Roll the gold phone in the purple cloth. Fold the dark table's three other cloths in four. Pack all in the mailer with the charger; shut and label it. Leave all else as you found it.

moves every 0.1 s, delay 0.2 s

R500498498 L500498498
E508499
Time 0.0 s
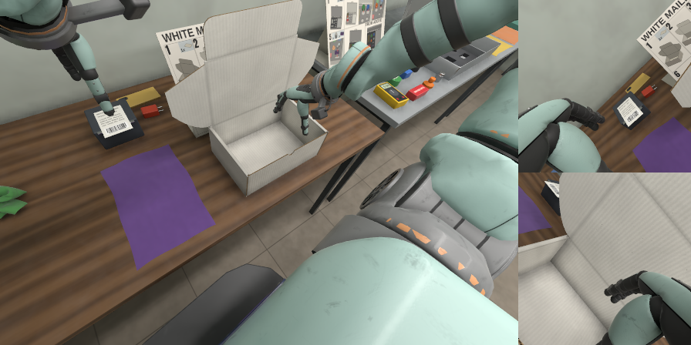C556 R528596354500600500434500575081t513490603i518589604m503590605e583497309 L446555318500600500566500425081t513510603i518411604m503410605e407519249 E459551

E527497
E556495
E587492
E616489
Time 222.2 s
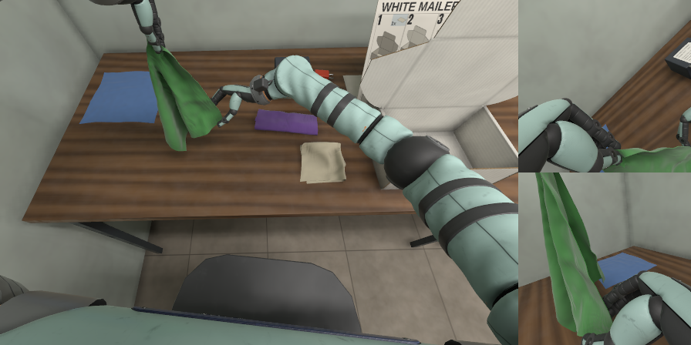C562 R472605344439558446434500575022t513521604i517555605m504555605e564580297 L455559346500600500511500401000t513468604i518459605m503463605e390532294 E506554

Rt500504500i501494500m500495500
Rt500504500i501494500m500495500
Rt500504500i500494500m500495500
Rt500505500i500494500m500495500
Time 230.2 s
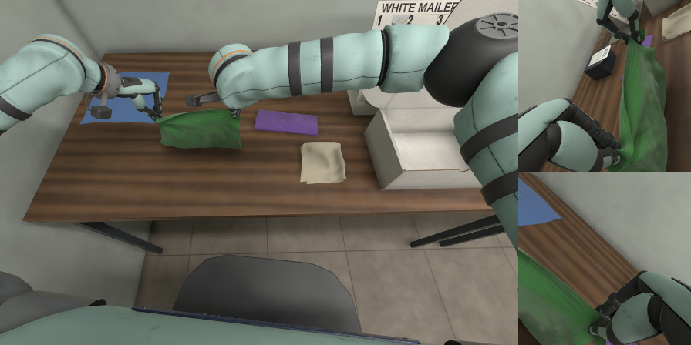C561 R484603344490600499499500600000t513534604i518540605m504536604e560542306 L437603344500600500433500426000t512468604i518459605m503463605e374563270 E506554

R502514483 L502514482
R502514482 L502514482
R501514482 L501514483
R501514482 L501514483
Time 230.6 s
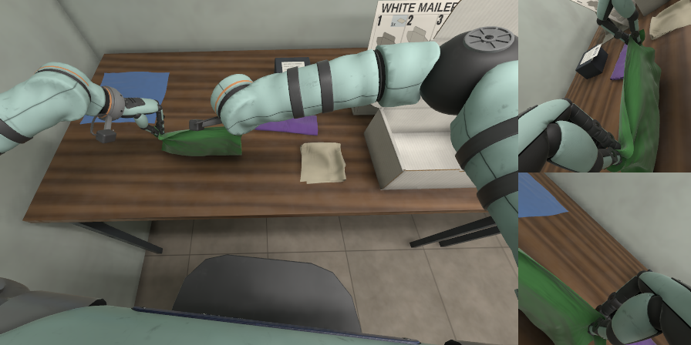C561 R484610337490600499499501600000t513534604i518540605m504536604e561546306 L437610337500600500433500426000t512468604i518459605m503463605e372564265 E506554

R502514482 L502514482e498509488
R502514482 L502514482
R502514482 L502514482
R502514482500501500500 L501514482
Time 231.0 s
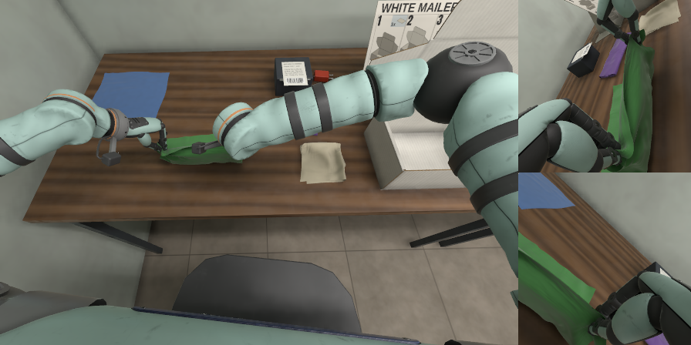C561 R485617330490600499499501600000t513534604i518540605m504536604e560550306 L438617329500600500433500426000t512468604i518459605m503463605e371567259 E506554

R502514483 L501515482499500500500
R501515483 L501515482
R501514482 L502514482
R502514482e496509499 L502514482
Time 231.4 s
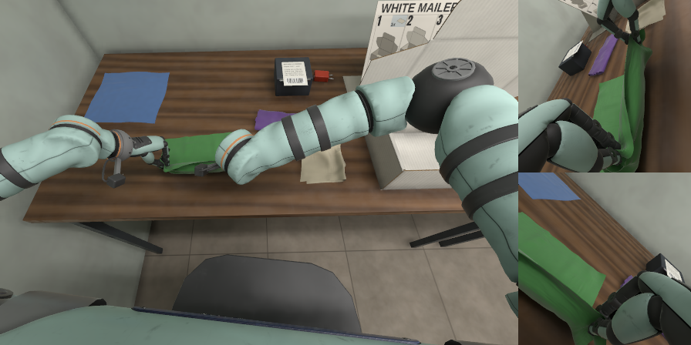C561 R485624322490600499499500600000t513534604i518540605m504536604e559555305 L438624322500600500433500426000t512468604i518459605m503463605e370569254 E506554

R502514482e495509499 L502514483
R502514482 L501513483
R501513482 L501513482
R501511485 L501511484
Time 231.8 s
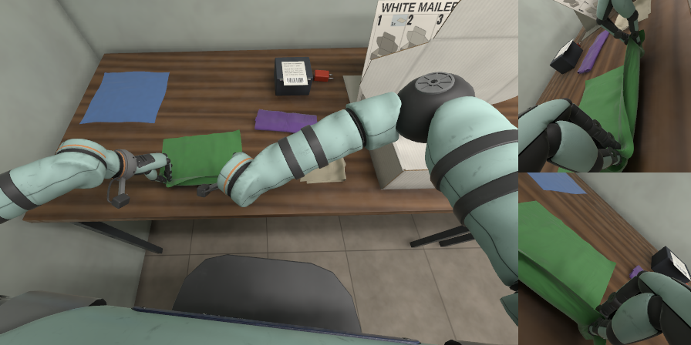C562 R485631314490600499499500600000t513534604i518540605m504536604e557559305 L438631314500600499433500426000t512468604i518459605m503463605e370572248 E506554

R501508487 L501508487
R502505491 L501505491
R502503494 L501503494
hold
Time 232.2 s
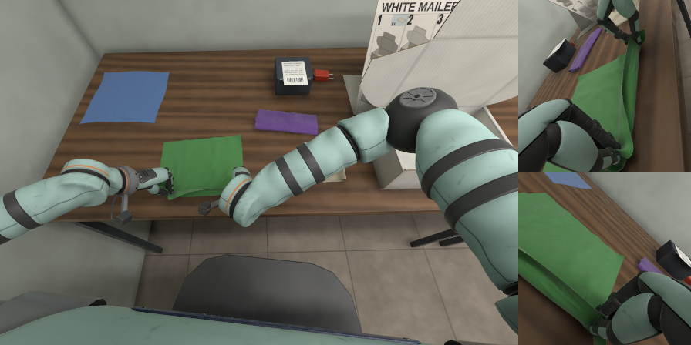C561 R486636308490600499499500600000t513534604i518540605m504536604e556563304 L438636308500600500433500426000t512468604i518459605m503463605e370574244 E506554

hold
hold
hold
hold
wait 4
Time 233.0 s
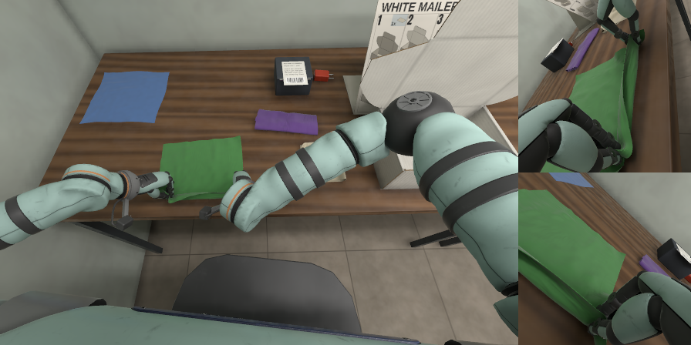C561 R486637308490600499499501600000t513534604i518540605m504535604e556564304 L439637308500600499433500426000t512468604i518459605m503463605e370575243 E506554

hold
hold
R501499496 L500499497
R501499493t504529484i496481489m501496496 L499499495t504471485i497518490m501506495
R501499492t501510495i499501499m500509500 L498499494t502490495i499501498m500492500
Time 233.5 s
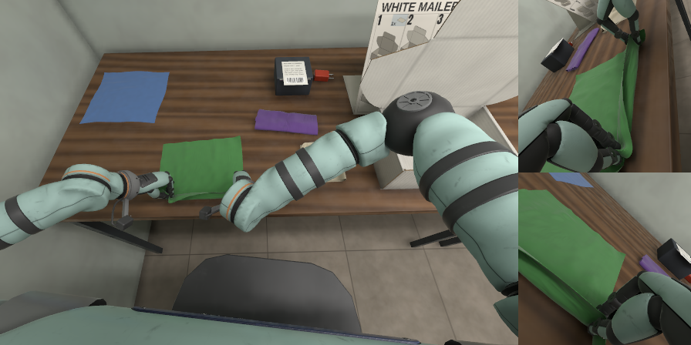C562 R486637307490600499499501600000t513534604i518540605m504535604e556564303 L438637307500600499433499426000t512468604i518459605m503463605e370575243 E506554

R502499493t500491500i500514501m499519502e503507498 L498499494t500509500i500484500m500482501
R502499493t500485500i500518500m500522502e505511497 L498498495t500515501m500479501
R502499493t499481501i499517499m501519501e504511497 L498498495t500519501i499481499m501482500
R501499493t499489500i499510499m501510500e502507498 L498499494t500511501i500489500m500490500
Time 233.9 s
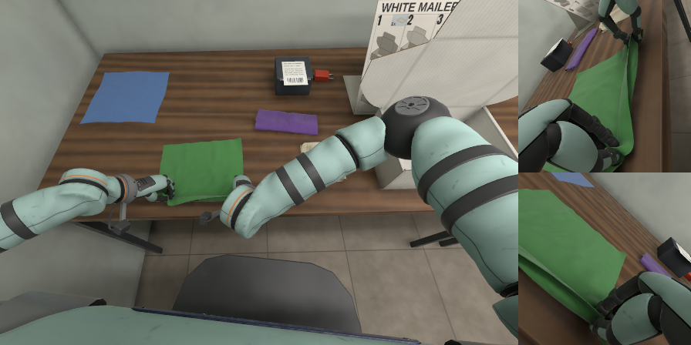C561 R486637304490600499499501600014t513526604i518553605m503553605e557567303 L437637305500600500433500426017t512475604i518447605m503445606e370573241 E506554

R501499493t500496500i499503500m501503500e500504499 L498499494t500504500i500495501m500497500
R501499493e501506498 L498499495i500500501
R501499493e503509497 L498499495
R501498493i500499500e503510496 L498499495
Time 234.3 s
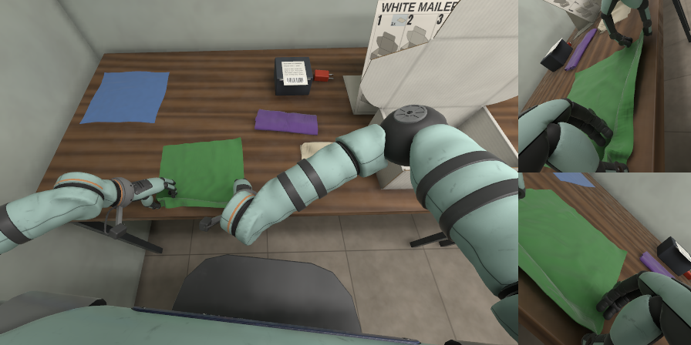C561 R486637302490600499499501600028t513519604i517560605m504559605e558570302 L436637303500600499433500426031t512483605i518439606m503439605e369571239 E506554

R502499493e504511496 L498499494
R502499493e504511496 L498499494
R501499494e503511496 L498499495
R501499496
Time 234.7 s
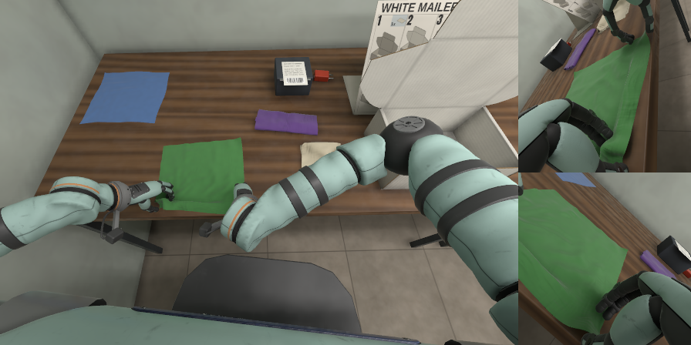C561 R487637299490600499499501600027t513519604i517559605m504559605e559574300 L435638301500600499433500426030t512482605i518439606m503439605e368570237 E506554

hold
L501498499
hold
R501498499t500496500i500504500m499504500 L501497499t500502500i500498500m500498500
R501492498t500494500i500507500m499507500 L500492498t500505500i500495500m500495500
R501485497 L499485497
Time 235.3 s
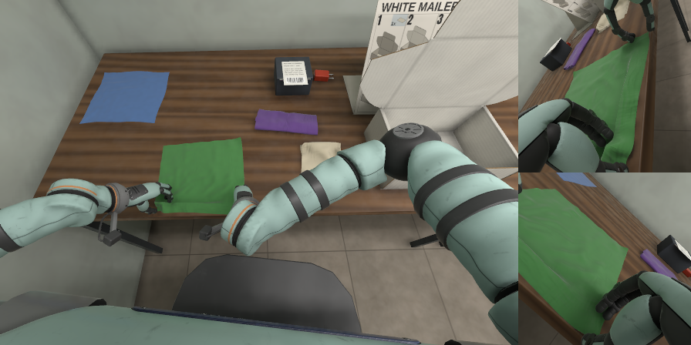C561 R487637298490600499499501600027t513519604i517559605m504559605e560576300 L434638301500600499433499426030t512482605i518439606m503439605e368569237 E506554

R501478497500498500500 L498478496
R501474497501496500500 L497474496
R501477498501492499500 L497477498501502500500e496473502
R501483499501488498500 L497482499501504500500
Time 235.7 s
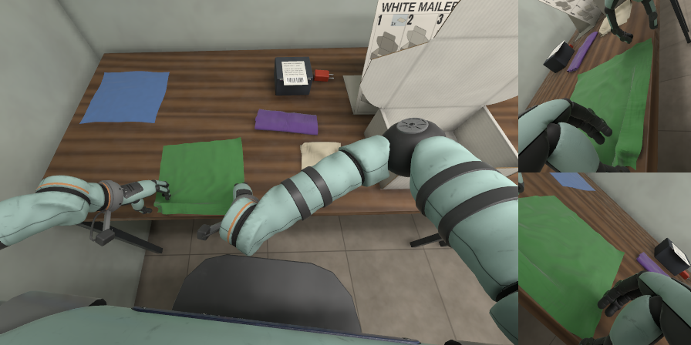C561 R487630298490600499497500600039t513514604i517566605m503566605e560571301 L433630300500600499433500426040t512487605i518435606m503435605e366559237 E506554

R502486500501486498500 L497486501500505500500
R502487500501486499500 L497487502500504500500
R503488501501486499500 L496488502500504500500
R503489502500486498500 L496489503500504500500
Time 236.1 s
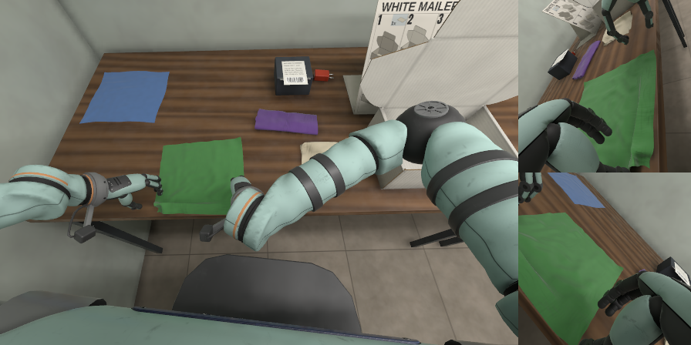C562 R487623298493600499479499598040t513514604i517566605m503566605e564566303 L432623300500600500428500430040t512487605i518435606m503434605e366547240 E506554

R503490503500486498500 L496490505500504500500
R504491504501486499500 L496491506500504500500
R505492505501486499500e514487500 L497492507500504500500e504484511
R505494505501487499500e514486500 L497493508501504500500e503491508
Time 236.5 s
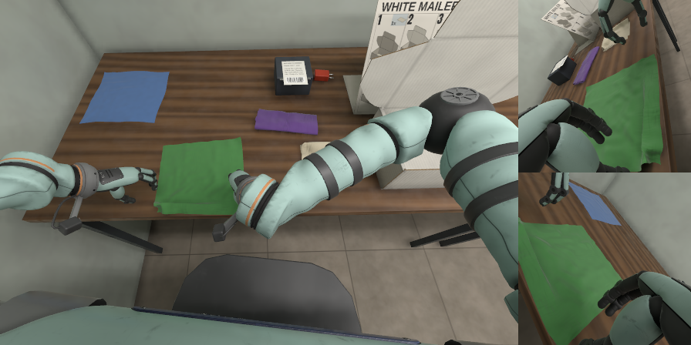C562 R488619299496600499458499591040t513514604i517566605m503566605e570561304 L430619302500600500424500435040t512487605i518435606m503434605e367536245 E506554

R505494506501487499500e514489499 L496493510501504501500e500500504
R505495507501486498500 L495494511500504501500e499509502
R506496509501486498500 L496496512500505500500
R506497510500488499500 L497497512500504500500
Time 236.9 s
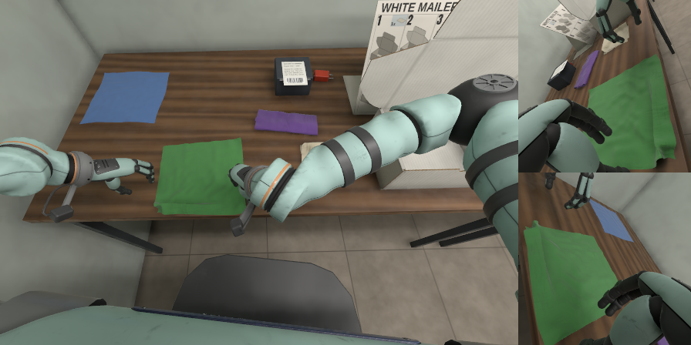C561 R490617303498600500438499578040t513514604i517566605m503566605e576556303 L427617308500600500420500440040t512487605i518435606m503434605e367535247 E506554

R504498508500491499500 L498497510500503500500
R503498504501494500500 L499497506
R502498501 L500498502
R502499499500500500500
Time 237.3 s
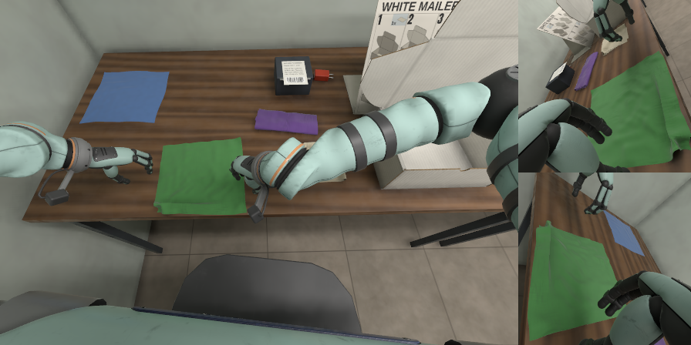C562 R492616306500600501427499569040t513514604i517566605m503566605e581553302 L426616312500600500417500444040t512487605i518435606m503434605e367541248 E506554

R501499499
hold
hold
hold
L500498499
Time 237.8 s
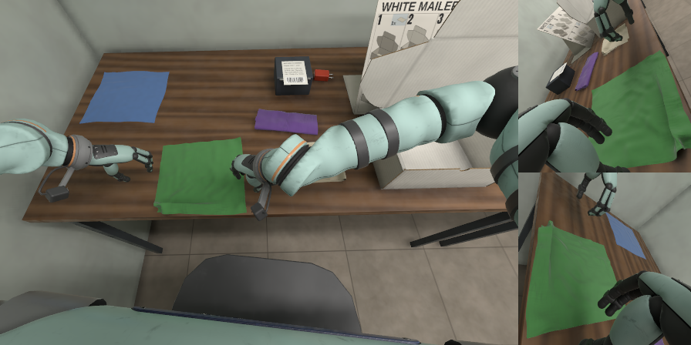C562 R492616306500600500427500569040t513514604i517566605m503566605e581553302 L426616312500600500417500444040t512487605i518435606m503434605e367542248 E506554

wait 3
R497499498500498500500 L503498503500502500500
R493499496500495500500 L508498508500503500500
R487499495500492500500 L514499515500505500500
R482500494500488500500 L519499522501507500500
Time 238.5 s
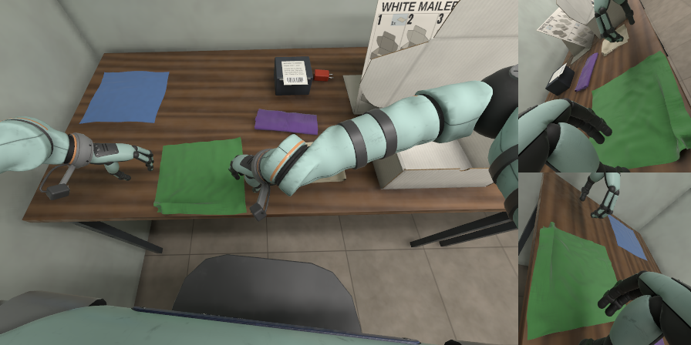C562 R491616306500600500425500566040t513514604i517566605m503566605e579553303 L427616315500600500416500446040t512487605i518435606m503434605e366545249 E506554

R480501494500486500500 L522500524501508500500
R480501493500486500500 L523501524500508500500
R481502493500486501500 L522501523500508500500
R482504494500486501500 L520501521501508500500
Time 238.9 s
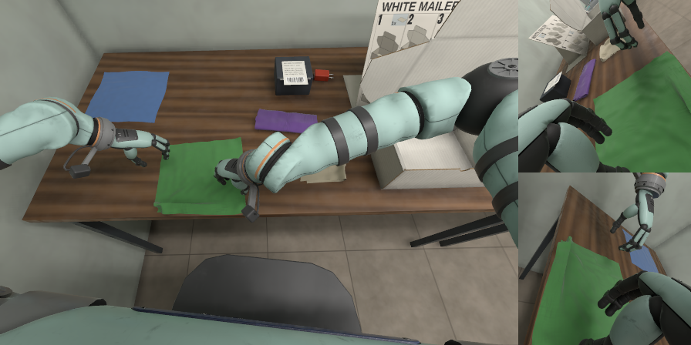C562 R482617303501600500413500550040t513514604i517566605m503566605e573552304 L436617325500600500410500456040t512487605i518435606m503434605e370561260 E506554

R483505494500486500500 L519503520501508500500
R483505494500486500500 L517504519500508500500
R483505495500486501500e481495501 L516504518500508500500
R484506496500486501500e481495501 L515505516501508500500
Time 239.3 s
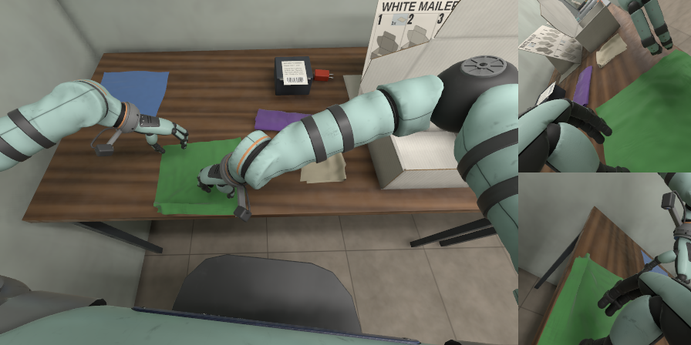C562 R474620301500600500405500530040t513514604i517566605m503566605e565552305 L444619335500600500405500468040t512487605i518435606m503434605e377570272 E506554

R486508496500486500500 L514506514501509500500
R486509495500486500500 L514507513501508500500
R486510497500487500500 L512509513501507500500
R487513497500489500500 L511513511500506500500
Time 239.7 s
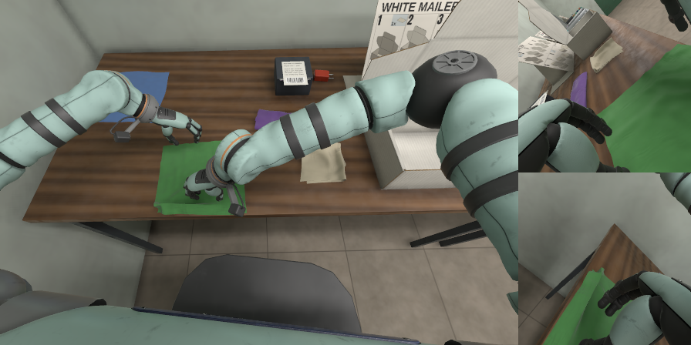C562 R466624300500600500400500508040t513514604i517566605m503566605e556550306 L450623342500600500402500480040t512487605i518435606m503434605e385576281 E506554

R489517497500491501500 L509519509500505501500
R491521497500492501500 L508523508501505501500
R494518498501495500500 L506520505501503500500
R497511499501497500500 L503512502500501500500
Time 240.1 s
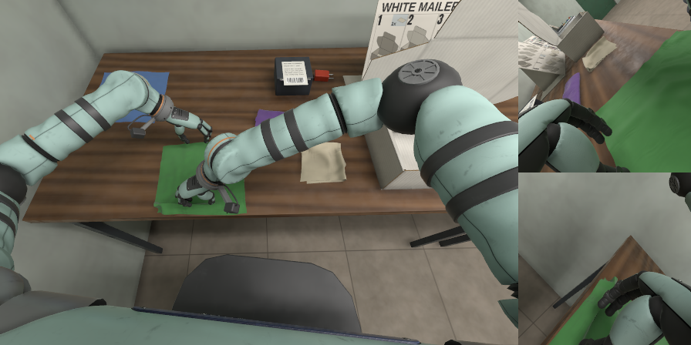C562 R461632299500600499400500493040t513514604i517566605m503566605e549555304 L454632347500600500401500489040t512487605i518435606m503434605e393582286 E506554

R499504498 L502505500500501500500
hold
hold
hold
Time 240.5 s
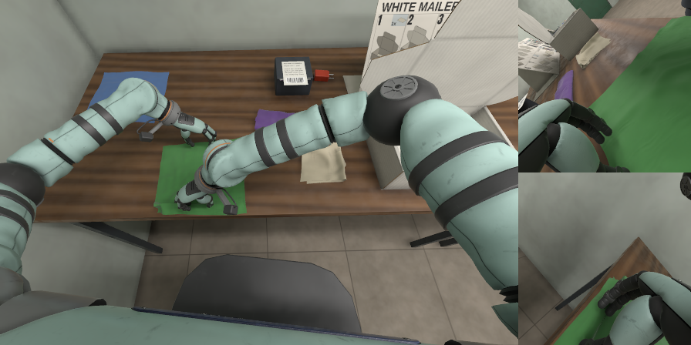C562 R460636299500600500400500491040t513514604i517566605m503566605e547557304 L455636348500600500400500491040t512487605i518435606m503434605e395584286 E506554

R501499499
R501502499 L500502499
R501505498 L500505499501499501500
R500504498500500499500 L501504499
R500502499 L501503499
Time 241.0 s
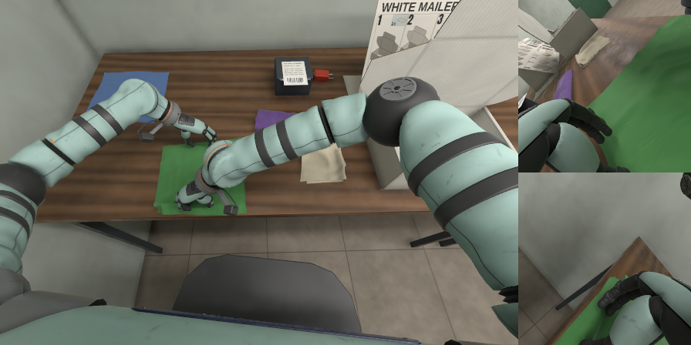C562 R460637299500600500400500491040t513514604i517566605m503566605e547559303 L455637348500600500400500490040t512487605i518435606m503434605e395584286 E506554

R501501499
R501501499
R501501499 L501499499
L501500499
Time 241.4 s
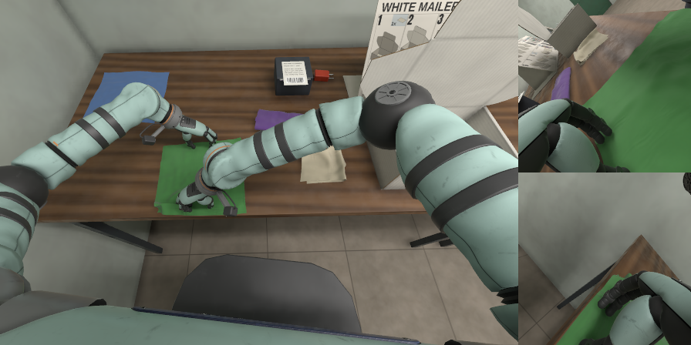C562 R460639299501600500400501491040t513514604i517566605m503566605e546559303 L455638348499600501400499490040t512487605i518434606m503434605e395585286 E506554

R501500498 L501500499
L500500499
R501501499 L500501499
Ri501500501m501500501
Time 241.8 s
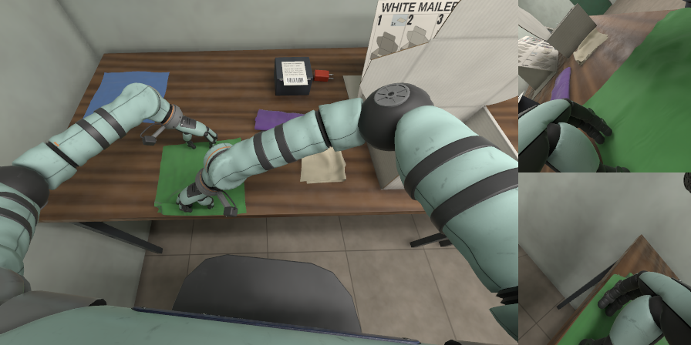C561 R460639299501600500400501491039t513514604i517566605m503566605e546560303 L455639348500600501400500490040t512487605i518435606m503435605e395585286 E506554

hold
R501502499 L500502500m500499500
Li500499499
hold
hold
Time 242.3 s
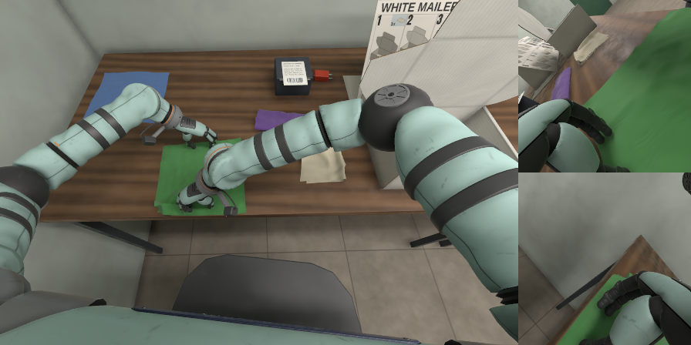C561 R459639299500600500400500491039t513513604i518565606m504565605e546560303 L455639348500600501400500490040t513487605i518435605m503435605e395585286 E506554

hold
Rt500502500i500497500m500497500 L500501499t500497500i500502501m500502501
Rt500504500i500494500m500495500 Lt500495500i500504501m500504501
hold
R502501499t500504500i500494500m500495500 L500502499t500495500i500505500m500505500
Rt500504500i500493499m500495500 Lt500495500i500506500m500505500
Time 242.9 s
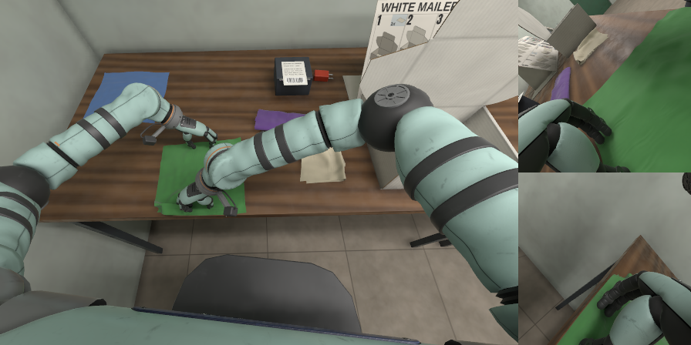C561 R459639299500600500400500491035t513516604i518564606m504562605e546560303 L455639348500600501400500490036t513485605i518436605m503437605e396585286 E506554

Ri500493500m500495500 Lm500505500
Rt500503500i500494500m500495500 Lt500495500i500506500m500505500
R501502500t500503500i500495500m500495500 Lt500495500i500506500m500505500
Rt500503500i500494500m500495500 L500501499t500495500i500506500m500505500
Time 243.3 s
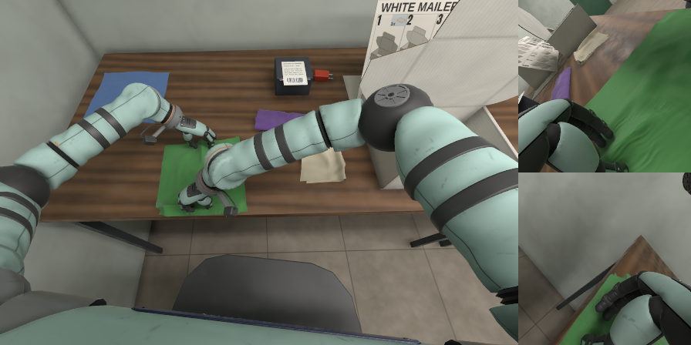C561 R459639299500600500400500491024t513520604i518557606m504556605e546560303 L455639348500600501400500490026t513481605i518441606m503443605e396585287 E506554

Rt500504500i500494500m500495500 Lt500495500i500506500m500505500
Rt500504500i500494500m500495500 Lt500495500i500506500m500505500
R503502499t500504500i500493500m500495500 L500502499t500495500i500507500m500505500
R503501499t500504500i500494500m500495500 Lt500495500i500507500m500505500
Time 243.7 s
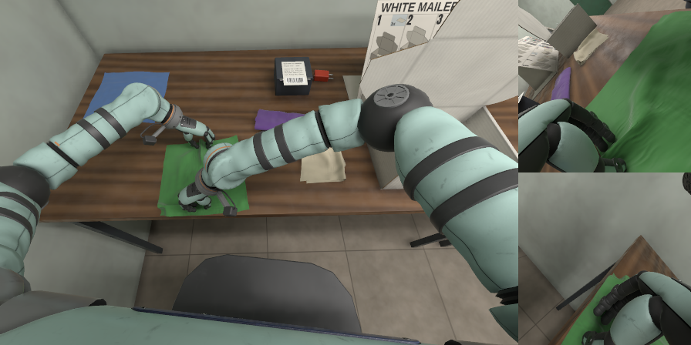C561 R459639299500600500400500491016t513523604i518552606m504551605e546560303 L455639348500600501400500490017t513476605i518446606m504448605e396585287 E506554

Rt500504500i500494500m500495500 Lt500494500i500507500m500505500
R501502500t499504500i500493499m500495500 Lt500494500i500508500m500505500
Rt499504500i500493498m500495499 L499502499t500494500i500508499m500505500
R501501500t500504500i500494498m500495500 Lt500494500i500508498m500505500
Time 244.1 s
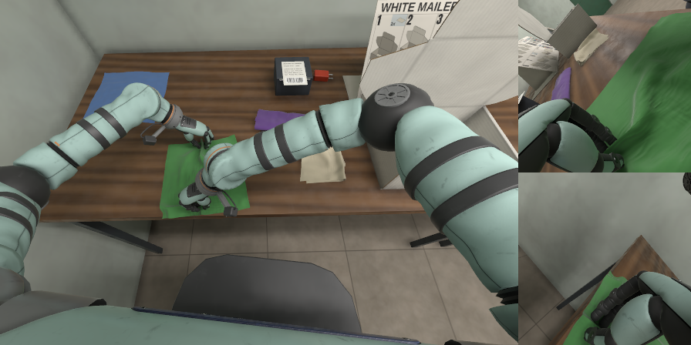C561 R459639299500600500400500491005t513527604i518546606m504545606e546560303 L455639348500600501400500490005t513471605i518453606m504454605e395585287 E506554

Rt500505500i500496499m500495500 Lt500494500i500506498m500505500
Rt500505500 Lt500497499i500504499m500501500
R501501499t500506500 Lt502482493i498513495m500506497
Rt501509497i499495498m500497498 L500501500t504469485i497521489m501511494
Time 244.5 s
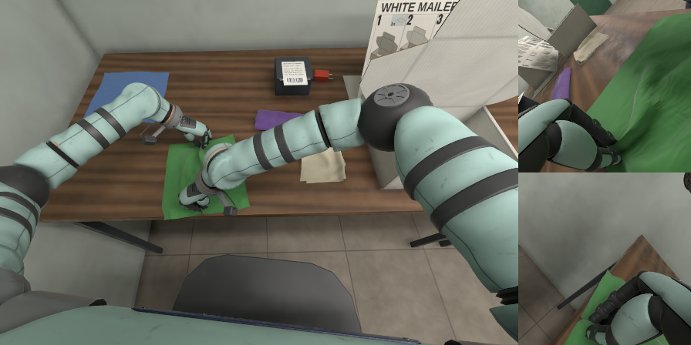C561 R459639299501600500400501491000t513530605i518541605m504539605e546560304 L455638348500600501400500490000t512467606i518457606m503458606e395585287 E506554

Rt502523490i498486493m501492495 L500501500t506461477i496526484m501513492
R501501500t505534481i497478487m501488492 L500502499
Rt505536479i497476486m502488493
Ri497477486 L500501499
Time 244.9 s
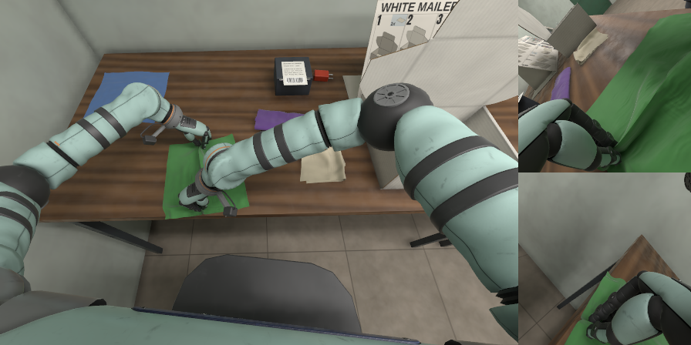C561 R460639299501600500400501491000t513532605i518540605m503537604e546560303 L455639348499600501400499490000t512466605i518458605m503459605e395585286 E506554

R501501499 Li496525485
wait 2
L500502499
R501502499
L500501499t506463478
hold
R501501499
L500502499
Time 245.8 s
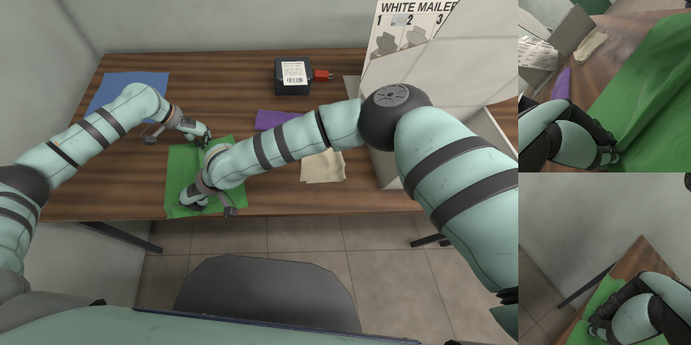C561 R459639299501600500400501491000t513533604i518540605m503536604e546560303 L455639348499600501400499490000t512466605i518458605m504459605e395585286 E506554

hold
L500501499
hold
R501502499
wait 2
R501499499t504530483i497481489m501493495
Rt502512494i500500499m500508500
Rt500487500i500519501m500521502
R501497499t499478501i500525501m500528502
R502495500t500475501i499523500m500524501
R502495500t500485500i499518499m500515499
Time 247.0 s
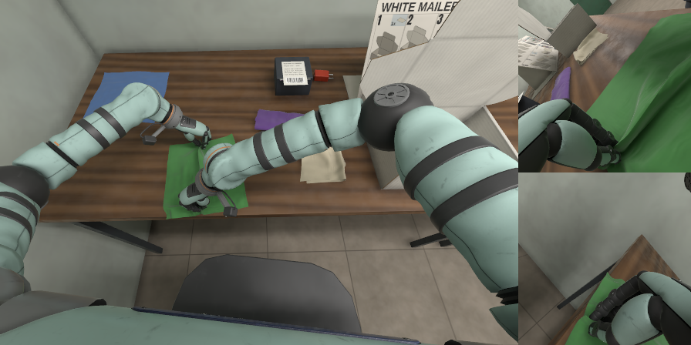C561 R460639299501600500400501491014t513526604i518552606m503553606e546560303 L455639348499600501400500490000t512466605i518458605m504459605e395585286 E506554

R502496500t500495499i500507499m500506499
R503496501i500502500m500501500
R505496502500500501500
R506497503
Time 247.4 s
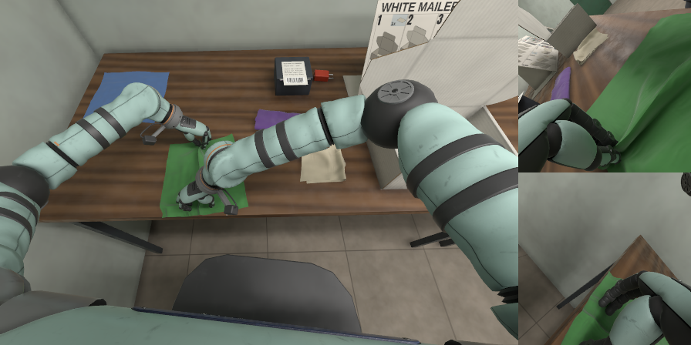C561 R461637300501600500400501491043t513512604i518568605m503567605e547559304 L455639348499600501400500490000t512466605i518458605m504459605e395585286 E506554

R506497503
R505498502
R504498502
R503499501
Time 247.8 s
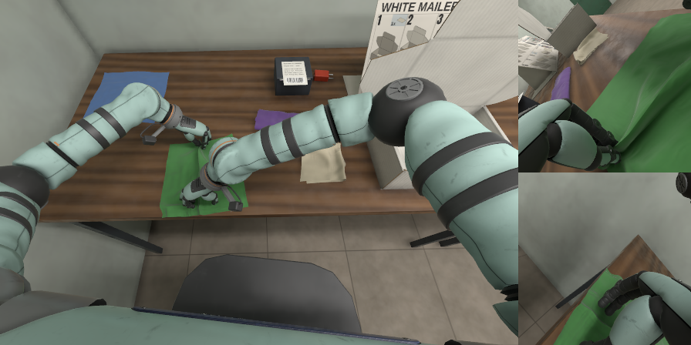C561 R462636301500600500400500491042t513512604i518567605m503567606e550558304 L455639348499600501400500490000t512466605i518458605m504459605e395585286 E506554

R502499500
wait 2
R501499499
R500502499500500501500
R499506498
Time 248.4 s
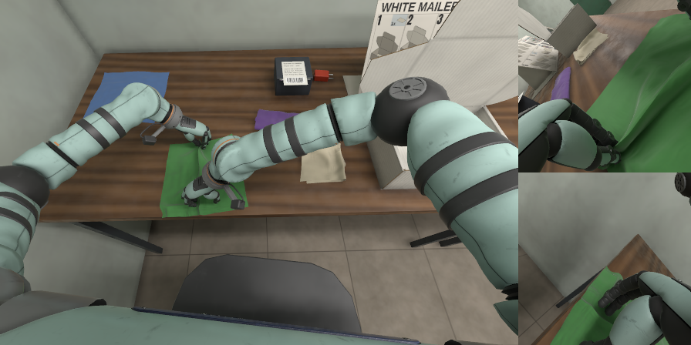C561 R463636302500600500400500491042t513512604i518567605m503567606e550558304 L455639348499600501400500490000t512466605i518458605m504459605e395585286 E506554

R498507498
R498507498501500501500
R499505498
R500504499500500500500t500501501m500502500
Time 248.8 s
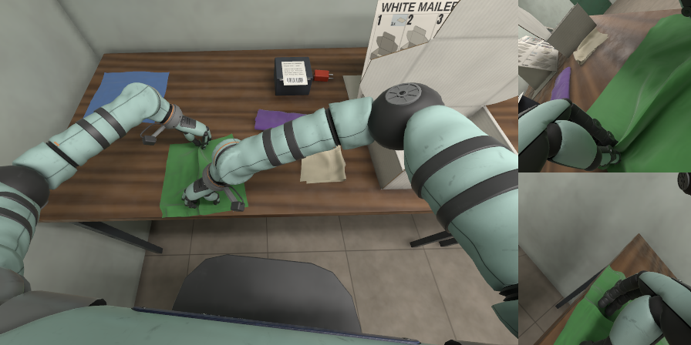C561 R462639302499600500400499491042t513511604i518567605m503565605e550561304 L455639348499600501400499490000t512466605i518458605m504459605e395585286 E506554

R500503499t501502501
R501502499
R501502499t501503500
Rt501503500
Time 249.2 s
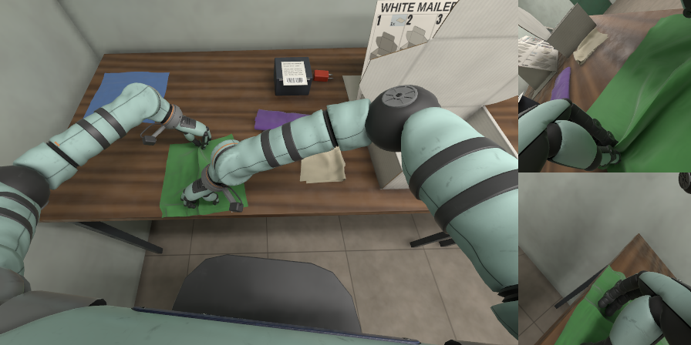C561 R462639302499600500400499491044t512510604i517567605m503566605e549561304 L455639348499600501400499490000t512466605i518458605m504459605e395585287 E506554

hold
Rt501504500
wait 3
Rt500506500i500495500m500495500
hold
R501501499t500505500
Rt500505500i500495500m500495500
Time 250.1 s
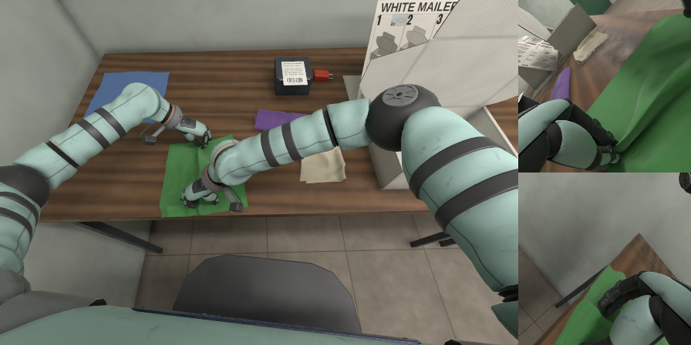C561 R462639302499600500400499491040t512512604i517564605m503564605e549561304 L455639348499600501400499490000t512466605i518458605m504459605e395585287 E506554

R500502499t500505500i500495500m500495500
Ri500495500
Ri500495500m500495500
Rt500505500i500495500m500496500
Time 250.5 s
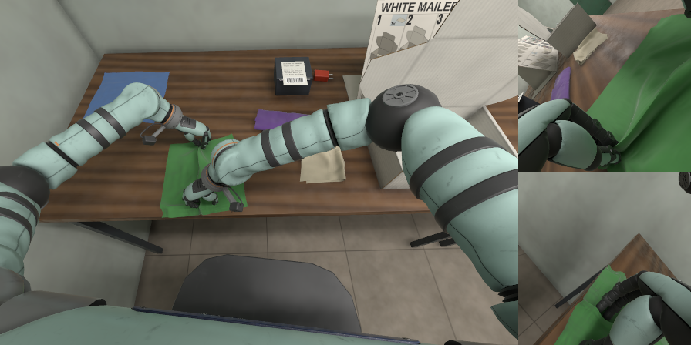C561 R462639302499600500400499491032t512513605i517558605m503558605e549561304 L455639348499600501400499490000t512466605i518458605m504459605e395585287 E506554

Rt500506500i500495500m500495500
Ri500495500m500495500
Rt500506500i500495500m500495500
Rt501507500i500495500m500495500
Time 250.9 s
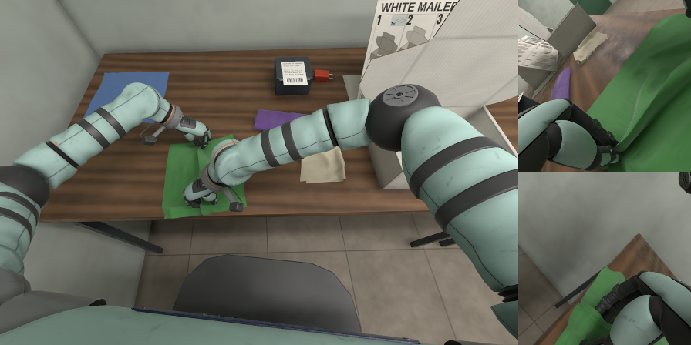C561 R462639302499600500400499491026t512515605i517553605m504553605e549561304 L455639348499600501400499490000t512466605i518458605m504459605e395585287 E506554

Rt501507500i500494500m500495500
Rt501508500i500494500m500495500
Rt501503500i500494500m500495500
Ri500494499m500495500
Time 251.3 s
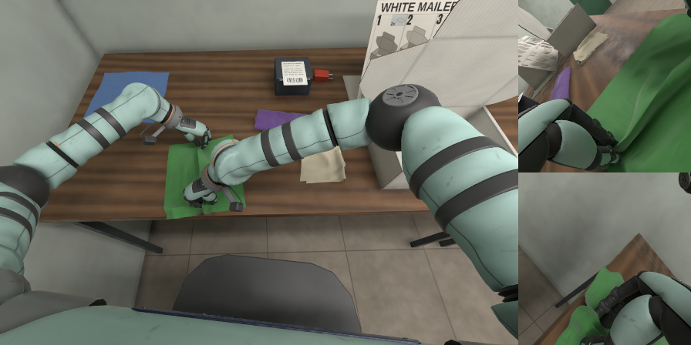C561 R462639302499600500400500491016t512518605i517547606m504546605e549561304 L455639348499600501400499490000t512466605i518458605m504459605e395585287 E506554

Ri500494499m500495500
Ri500494499m500495500
Rm500495500
Rt501519496i499493497m500496498
